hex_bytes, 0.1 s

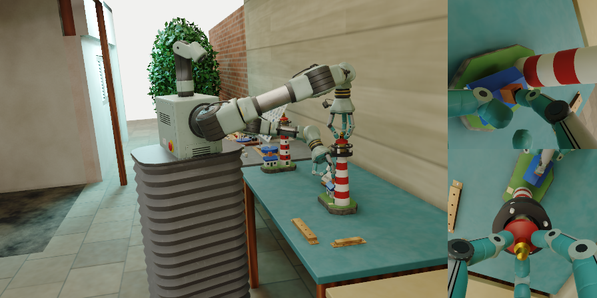R 451 321 1445, 0 100 1, 100 0 2, 24, tips 0 -20 147, 17 10 147, -17 10 147. L 441 523 1540, 25 66 -71, 22 -75 -62, 9, tips 0 0 147, 16 -10 108, -16 -9 109. Base. Camera 643, -2 23 97, 100 7 0

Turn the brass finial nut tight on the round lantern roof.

800800800800800800E9280081A8007ED7F38008157F2800800800800800800800E55800800800800800800800800800800800800
